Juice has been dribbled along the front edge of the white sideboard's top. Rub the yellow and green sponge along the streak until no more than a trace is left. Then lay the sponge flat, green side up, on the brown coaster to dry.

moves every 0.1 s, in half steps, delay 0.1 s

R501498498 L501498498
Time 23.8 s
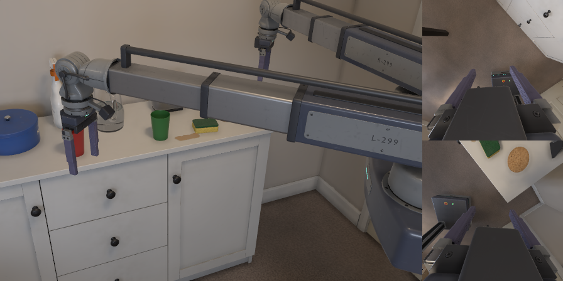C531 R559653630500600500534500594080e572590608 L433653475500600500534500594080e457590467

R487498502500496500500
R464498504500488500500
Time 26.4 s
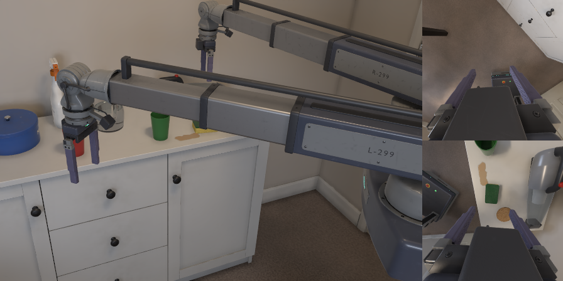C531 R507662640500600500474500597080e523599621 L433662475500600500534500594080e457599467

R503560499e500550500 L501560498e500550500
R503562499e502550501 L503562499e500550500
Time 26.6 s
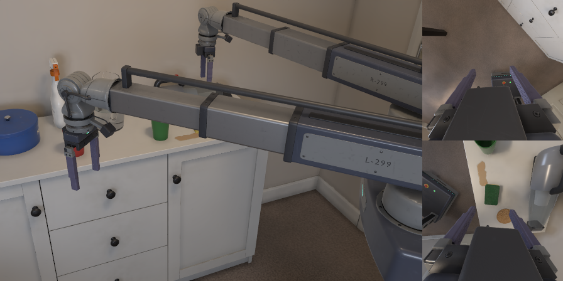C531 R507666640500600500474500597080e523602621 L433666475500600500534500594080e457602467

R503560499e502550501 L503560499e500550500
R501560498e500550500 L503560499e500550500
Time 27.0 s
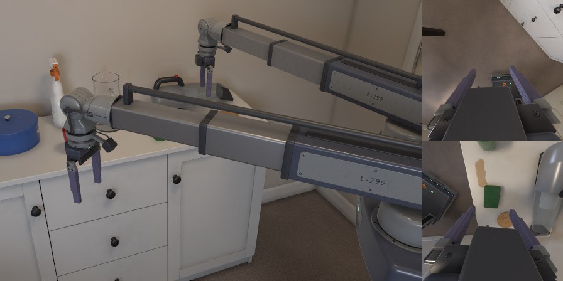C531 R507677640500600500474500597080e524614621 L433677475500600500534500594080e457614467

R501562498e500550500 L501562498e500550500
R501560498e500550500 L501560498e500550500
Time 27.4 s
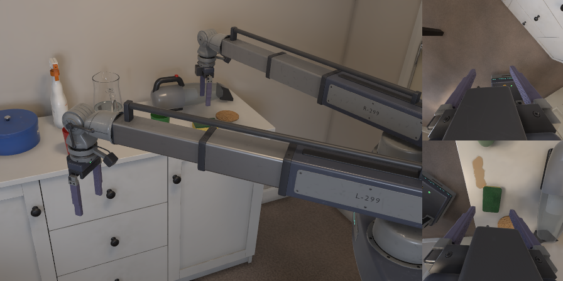C531 R507687640500600500474500597080e524624621 L433687475500600500534500594080e457624467

R501560498e500550500 L500560500e500550500
R501560498e500550500 L503560499e500550500
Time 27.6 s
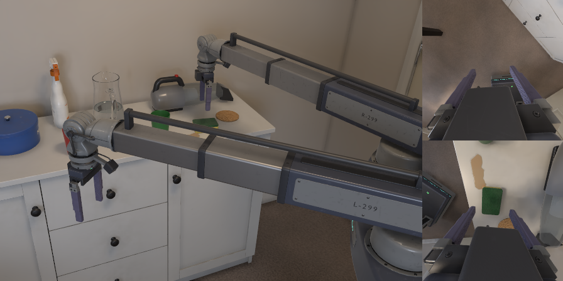C531 R507691640500600500474500597080e524627621 L433691475500600500534500594080e457627467

R503556499e502550501 L503556499e500550500
R503548499e502550501 L503548499e500550500
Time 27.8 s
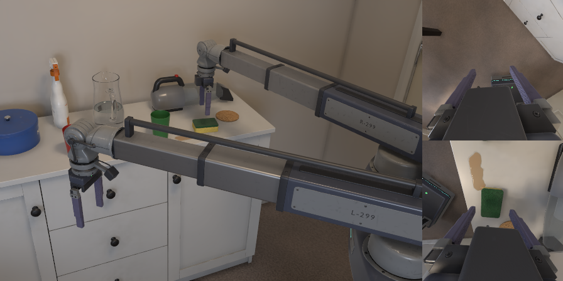C531 R507696640500600500474500597080e523632621 L433696475500600500534500594080e457632467

R502534501e502536501 L501534498e500536500
L501516498
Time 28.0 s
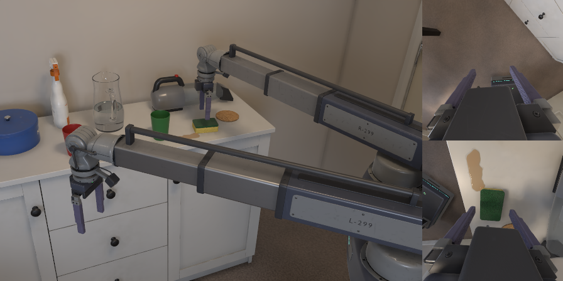C531 R507701640500600500474500597080e524638621 L433701476500600500534500594080e457638467

hold
hold
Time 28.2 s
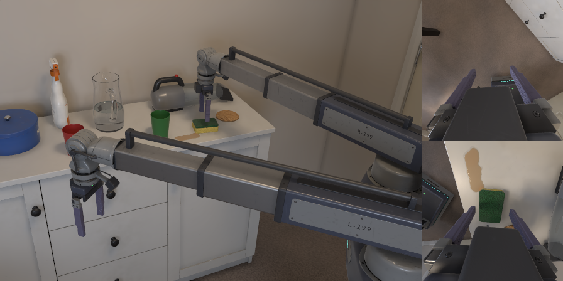C531 R507702640500600500474500597080e524639621 L433702475500600500534500594080e457639467

R501498498 L501500498
R501512498e500514500 L501512498e500514500
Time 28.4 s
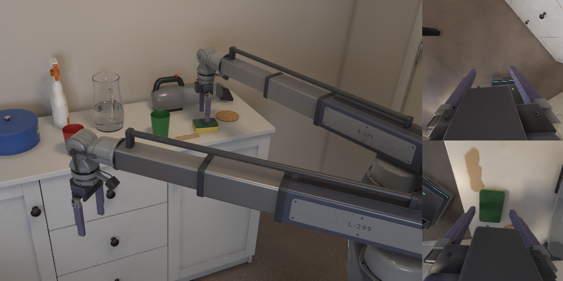C531 R507702640500600500474500597080e524639621 L433702475500600500534500594080e457639467

R501530498e500532500 L501530498e500532500
R501544498e500546500 L500546500e500546500
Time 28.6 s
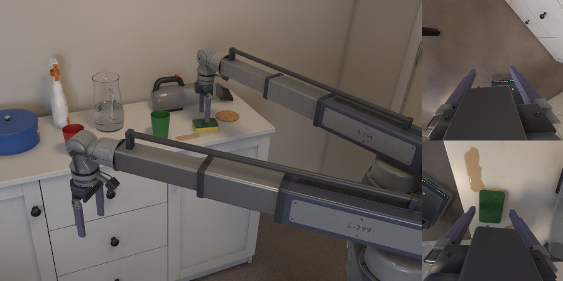C531 R507703640500600500474500597080e524640621 L433703475500600500534500594080e457640467

R501550498e500552500 L500550500e500552500
R501542498e500546500 L502544501e500546500
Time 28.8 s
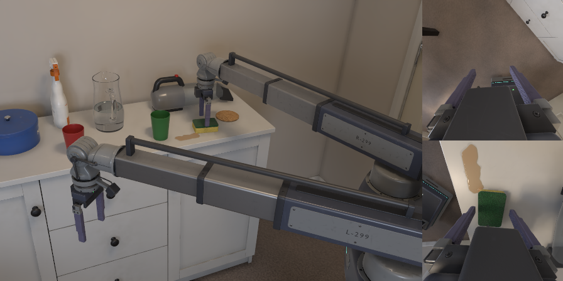C531 R507708640500600500474500597080e524644621 L433708475500600500534500594080e457644467

R501526498e500530500 L503528499e500530500
hold
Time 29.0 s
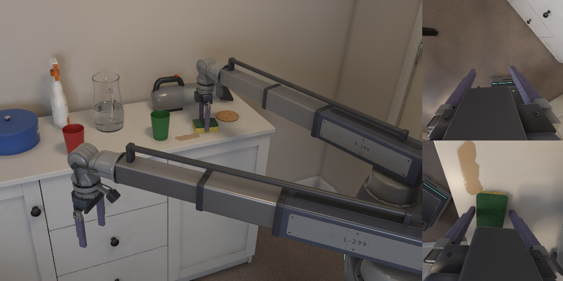C531 R507712640500600500474500597080e524649621 L433712476500600500534500594080e457649467

hold
L501496498
